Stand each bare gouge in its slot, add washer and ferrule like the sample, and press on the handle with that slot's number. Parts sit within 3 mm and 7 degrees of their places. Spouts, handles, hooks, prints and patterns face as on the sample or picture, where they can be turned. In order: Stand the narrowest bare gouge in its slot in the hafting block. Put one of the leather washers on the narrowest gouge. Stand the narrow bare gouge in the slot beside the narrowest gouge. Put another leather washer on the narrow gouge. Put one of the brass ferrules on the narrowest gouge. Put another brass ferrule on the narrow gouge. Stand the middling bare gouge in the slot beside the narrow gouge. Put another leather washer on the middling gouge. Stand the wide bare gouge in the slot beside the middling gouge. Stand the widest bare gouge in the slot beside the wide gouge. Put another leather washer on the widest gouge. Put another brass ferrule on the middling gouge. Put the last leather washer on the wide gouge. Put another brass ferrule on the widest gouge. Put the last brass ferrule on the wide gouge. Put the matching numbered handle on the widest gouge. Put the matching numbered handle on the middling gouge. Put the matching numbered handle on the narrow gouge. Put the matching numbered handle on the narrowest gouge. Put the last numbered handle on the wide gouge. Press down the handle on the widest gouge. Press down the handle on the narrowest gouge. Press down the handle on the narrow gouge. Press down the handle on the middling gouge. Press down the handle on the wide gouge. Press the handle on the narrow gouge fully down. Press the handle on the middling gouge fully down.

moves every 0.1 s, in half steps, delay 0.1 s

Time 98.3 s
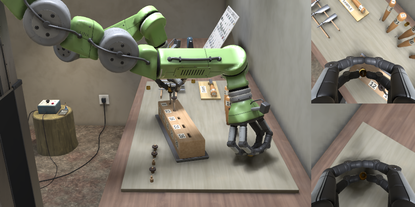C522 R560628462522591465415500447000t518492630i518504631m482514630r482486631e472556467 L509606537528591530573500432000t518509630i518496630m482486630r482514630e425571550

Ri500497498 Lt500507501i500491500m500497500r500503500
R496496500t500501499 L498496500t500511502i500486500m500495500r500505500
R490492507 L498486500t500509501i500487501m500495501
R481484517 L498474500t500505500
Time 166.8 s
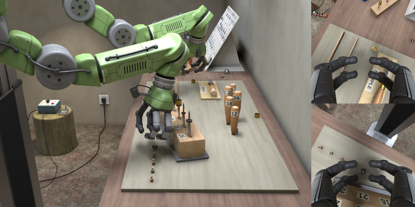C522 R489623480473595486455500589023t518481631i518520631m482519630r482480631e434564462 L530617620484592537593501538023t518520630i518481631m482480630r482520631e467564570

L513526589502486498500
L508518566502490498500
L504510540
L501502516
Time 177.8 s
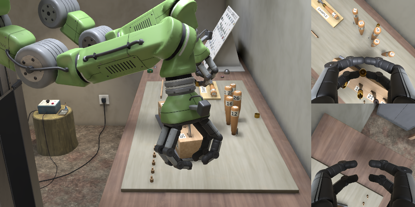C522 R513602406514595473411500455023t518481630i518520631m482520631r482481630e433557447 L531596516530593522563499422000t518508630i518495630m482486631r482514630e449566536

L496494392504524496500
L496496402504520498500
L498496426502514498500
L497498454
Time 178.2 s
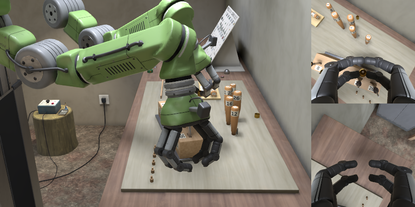C522 R513602406514595473411500455023t518481630i518520631m482520631r482481630e433557447 L530595491535591520547501412000t518508630i518495630m482486631r482514630e452562524

L497498480
L498498496498502500500
hold
hold
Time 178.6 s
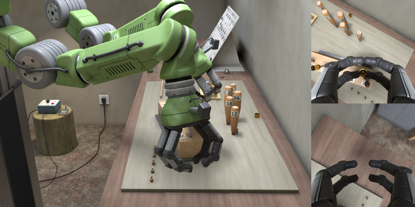C522 R513602406514595473411500455023t518481630i518520631m482520631r482481630e433557447 L530595486536591519545501411000t518508630i518495630m482486631r482514630e452562523

hold
hold
R498498502
L498498504
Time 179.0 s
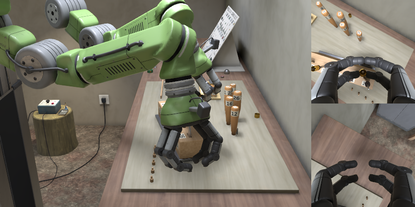C522 R513602406514595473411500455023t518481630i518520631m482520631r482481630e433557447 L530595486536591519545500411000t518508630i518495630m482486631r482514630e452562523

R496496504
hold
hold
hold
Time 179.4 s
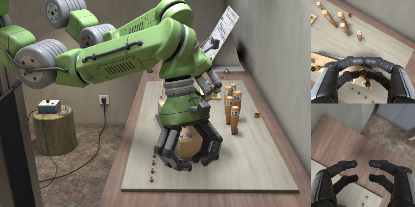C522 R513602406514595472411500455023t518481630i518520631m482520631r482481630e432557447 L530595487536591518545500411000t518508630i518495630m482486631r482514630e452562523

L488500493
L477500481i500503499
L462502466
R498498502 L453504457
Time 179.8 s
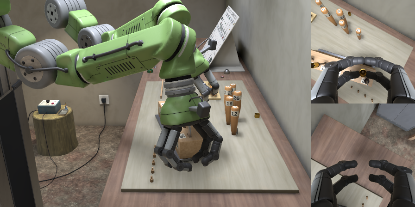C522 R513602406514595472411500455023t518481630i518520631m482520631r482481630e432557447 L527595483536591518545500411000t518508630i518496630m482486631r482514630e451562522

L460508464
L475512479
L490516493
L498516500
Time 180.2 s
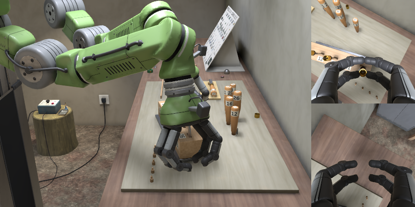C522 R513602406514595473411500455023t518481630i518520631m482520631r482481630e433557447 L521598477536591519545500411000t518509630i518496630m482486631r482514630e448563520

L498516502
L498518502
L498520502
L498522502
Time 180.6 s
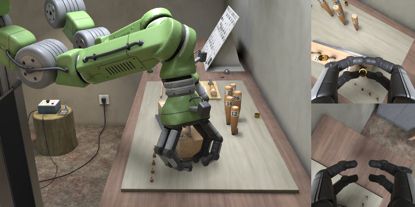C522 R513602406514595473411500455023t518481630i518520631m482520631r482481630e433557447 L521602477536591519545500411000t518509630i518496630m482486631r482514630e448564520

L498520502
L498518502
Li500502499
L498502502
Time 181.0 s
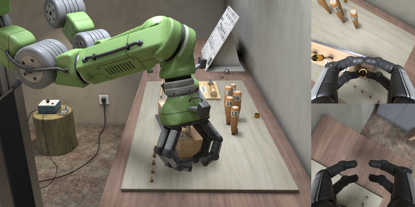C522 R513602406514595473411500455023t518481630i518520631m482520631r482481630e433557447 L521606477536591519545501411000t518509630i518496630m482486630r482514630e447566521

L498500502
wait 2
L498498502t500502500i500498499m500501499r500499499
Lt500508501i500490500m500497500r500503500
Lt500512502i500485500m500495500r500505500
L498496502t500510500i500486501m500495500r500505500
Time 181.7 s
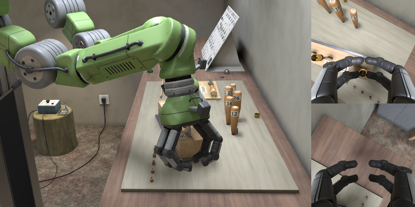C522 R513602406514595473411500455023t518481630i518520631m482520631r482481630e433557447 L521606477536591519545500411011t518515631i518488630m482483630r482516630e447566521

L498486502
L498474502t500501499
L500464504t500499500i500499500
L502458506
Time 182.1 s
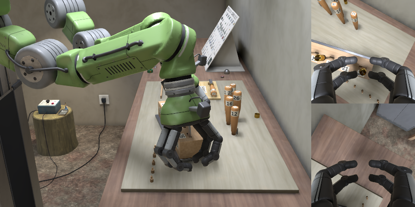C522 R513602406514595473411500455023t518481630i518520631m482520631r482481630e433557447 L521601477536591518545500411025t518520630i518480631m482480630r482520630e448564520

L515454517500502500500i500501500
L530454532500504500500
L551464553500506500500
L568480568500508500500
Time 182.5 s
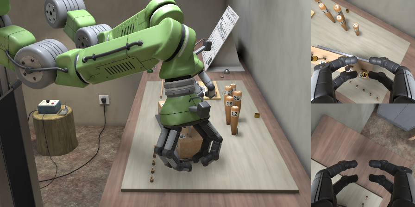C522 R513602406514595473411500455023t518481630i518520631m482520631r482481630e433557447 L527593483537591517543500410023t518520631i518480631m482480630r482520630e451561522

L577494576500510500500
L577504576500512500500
L577510576500512498500
L576516574500514498500
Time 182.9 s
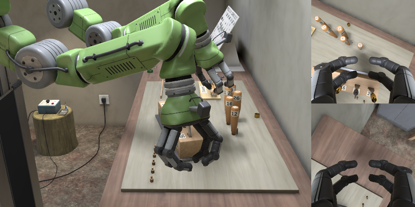C522 R513602406514595473411500455023t518481630i518520631m482520631r482481630e433557447 L544593498537592514535500406023t518520631i518481631m482480630r482520630e458561528

L574520574500514498500
L574524574500514500500
L574530574500514498500
L574532572500512498500
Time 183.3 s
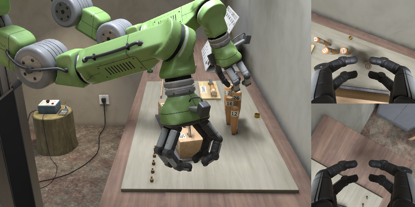C522 R513602406514595473411500455023t518481630i518520631m482520631r482481630e432557447 L560598513538592511526501403023t518520631i518481631m482480630r482520630e466560534

L570536570500512498500
L570538570498512498500
L568548568500512498500
L566554562500510498500
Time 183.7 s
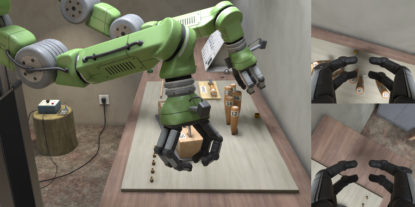C522 R513602406514595472411500455023t518481630i518520631m482520631r482481630e432557447 L575607527539592507518500402023t518520631i518481631m482480630r482520630e475556540

L553562551500510498500
L540562540500508496500
L521552525
L509536512500502498500
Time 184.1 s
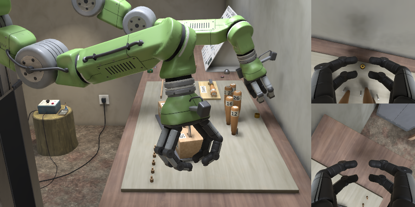C522 R514602406514595472411500455023t518481630i518520631m482520631r482481630e432557447 L585619536540591505513500401023t518520631i518481631m482480630r482520630e483552543

L498518500
L496504498
hold
L498498500
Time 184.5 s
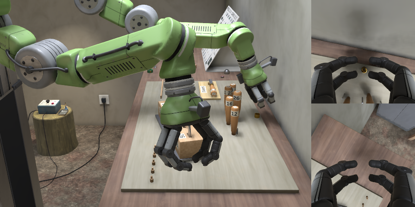C522 R513602406514595472411500455023t518481630i518520631m482520631r482481630e432557447 L585622536540591505512500401023t518520631i518481631m482480630r482520630e484551543

L498502500
L496512498
L496522498
L496532496
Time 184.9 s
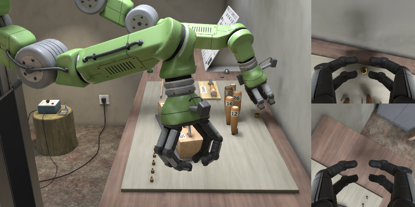C522 R513602406514595472411500455023t518481630i518520631m482520631r482481630e432557447 L585624536540591505512500401023t518520631i518481631m482480630r482520630e484551543

L496536496
L496532498e516476497
L496522500t500497500i500503500m500503500r500497500e516474499
L496510502t500495500i500505500m500505500r500495500
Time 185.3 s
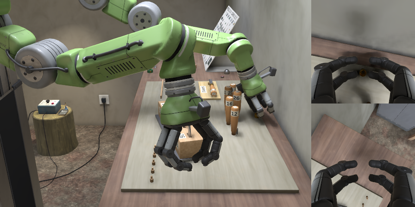C522 R513602406514595472411500455023t518481630i518520631m482520631r482481630e432557447 L585631535540591505512500401022t518519631i518481631m482480630r482519630e487547543

L494504500i500505500
Lt500497500i500505500m500505500r500495500
L496498500t500497500i500505500m500505500r500495500
Li500505500m500499500r500501500
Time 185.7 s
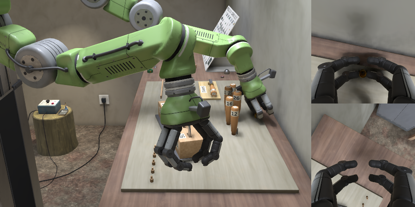C522 R513602406514595472411500455023t518481630i518520631m482520631r482481630e432557448 L585632535540591505512500401012t518515631i518486631m482485631r482515631e488547542

Lt500497500i500505500m500499500r500501500
Lt500496500i500505500
Lt500496500i500505500
Lt500496500i500505500
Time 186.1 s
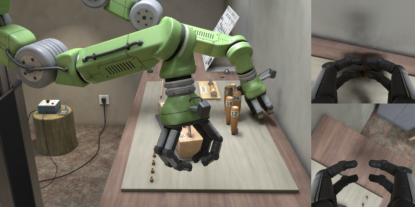C522 R513602406514595472411500455023t518481630i518520631m482520631r482481630e432557447 L585632535540591505512500401001t518510631i518493631m482484631r482516631e488547542

Lt500496500
hold
Lt500496500
Lt500500498i500504497m500504498r500497498
L496496502t500500498i500505497r500496498
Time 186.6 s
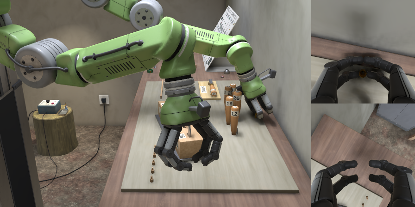C522 R513602406514595472411500455023t518481630i518520631m482520631r482481630e432557447 L585632535540591505512500401000t518507632i518494632m482484631r482516631e488547542

L496490502t500499498i500506497m500505498r500495498
L496482502
L494478500i500504498r500496499
L494478500
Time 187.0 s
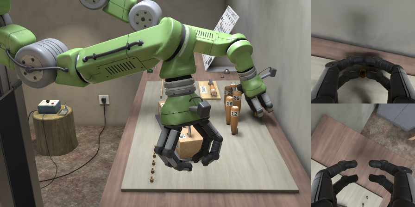C522 R513602406514595472411500455023t518481630i518520631m482520631r482481630e432557447 L585630535540591505512500401000t518508631i518496631m482485630r482515630e487548543

L496484500
hold
hold
Li500503498
Lt500498499
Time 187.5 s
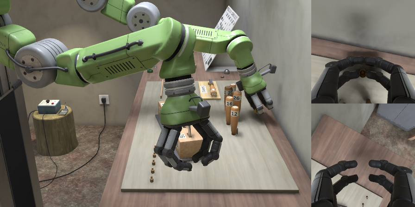C522 R513602406514595472411500455023t518481630i518520631m482520631r482481630e432557447 L585628535540591505512500401000t518508631i518496631m482485630r482515631e486549543

L496496502
L496484502
L494470500
L488444495t500499499
L477424487500498500500
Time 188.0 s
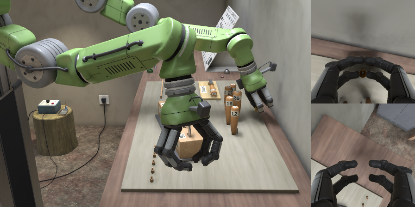C522 R513602406514595472411500455023t518481630i518520631m482520631r482481630e432557447 L585625535540591505512500401000t518508631i518496631m482485630r482515631e484550543

L461414476
L446418465500496500500i500502498
L431428454
L421442447500496502500
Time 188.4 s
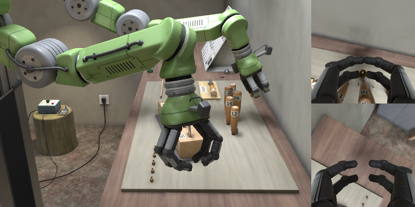C522 R513602406514595472411500455023t518481630i518520631m482520631r482481630e432557447 L578609530541591506514500401000t518509631i518496631m482485630r482515631e476555542

L414456441500496502500
L412466439500494502500
L410474439
L408480439500496502500
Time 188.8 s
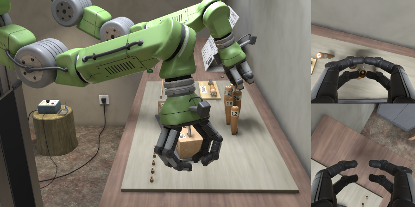C522 R513602406514595472411500455023t518481630i518520631m482520631r482481630e432557447 L561599519541591507517500401000t518509630i518496630m482485630r482515631e464560538

L408484439500496502500
L410488439500496502500
L414492441
L421494449500498500500
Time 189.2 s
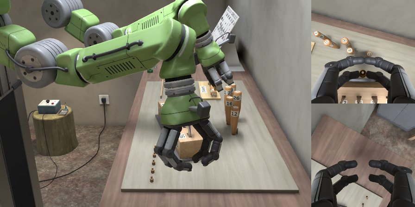C522 R513602406514595472411500455023t518481630i518520631m482520631r482481630e433557447 L540595505540591508519500402000t518509630i518496630m482485630r482515631e450564534

L442496461500498500500
L463498476500498502500
L481500489
hold
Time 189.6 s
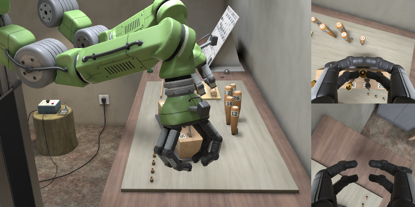C522 R513602406514595473411500455023t518481630i518520631m482520631r482481630e433557447 L530595497540591508520500402000t518509630i518496630m482485630r482515631e445565533

hold
L498498502t500499499
hold
L496498500
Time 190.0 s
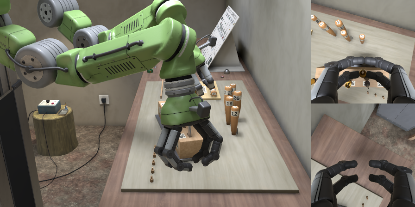C522 R513602406514595473411500455023t518481630i518520631m482520631r482481630e433557447 L530595497540591508521500402000t518509630i518496630m482485630r482515631e445565533

L488498495
L475500487
L457502477
L446504471
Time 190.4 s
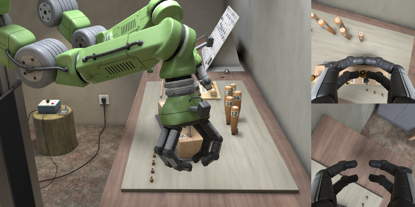C522 R513602406514595472411500455023t518481630i518520631m482520631r482481630e433557447 L525595494540591508520500402000t518509630i518496630m482485630r482515631e443565533

L457508477
L473514488
L490516497
L498516500
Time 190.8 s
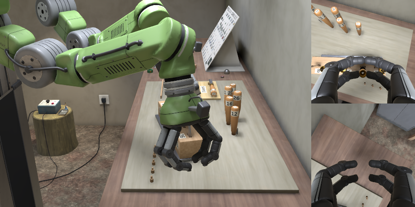C522 R513602406514595473411500455023t518481630i518520631m482520631r482481630e433557447 L519598491540591509520500402000t518509630i518496630m482485630r482515631e440567534

L500516502
L498516502
L496518502
L496522502
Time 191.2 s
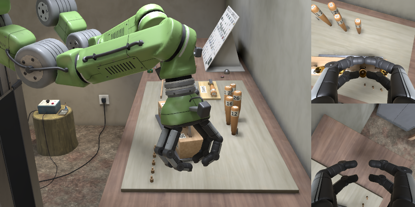C522 R513602406514595473411500455023t518481630i518520631m482520631r482481630e433557447 L519602491540591509521500402000t518509630i518496630m482485630r482515631e439568534

L498522502
L500518502
L498510502
L498504502
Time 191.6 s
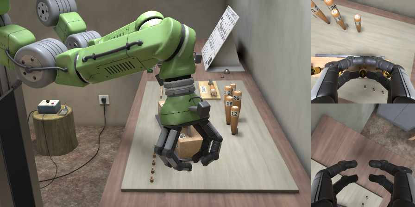C522 R513602406514595473411500455023t518481630i518520631m482520631r482481630e433557447 L519606491540591509520500402000t518509630i518496630m482485630r482515631e439569535

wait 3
L498498502t500500499i500501499m500503499r500497499
Lt500505500i500494500m500500499r500500499
Lt500510501i500486501m500496500r500504500
L498496502t500511501i500484501m500495500r500505500
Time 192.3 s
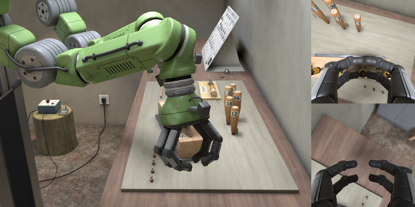C522 R513602406514595473411500455023t518481630i518520631m482520631r482481630e433557447 L519606491540591508520500402002t518511630i518493630m482485630r482515630e439569535

L498486502r500505500
L498474502t500503500i500494500r500503500
L502462504r500501500
L509458510500502500500t500499500i500501500
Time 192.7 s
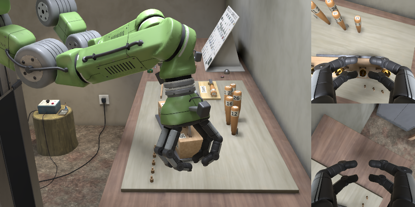C522 R513602406514595473411500455023t518481630i518520631m482520631r482481630e433557447 L519602491540591508520500402025t518521631i518480631m482480630r482520630e439568534

L530462526500506502500i500501500
L553472545500510502500t500502500i500498500m500498500r500502500
L574484562500514504500t500506500i500494500m500494500r500506500
L584498571500520504500
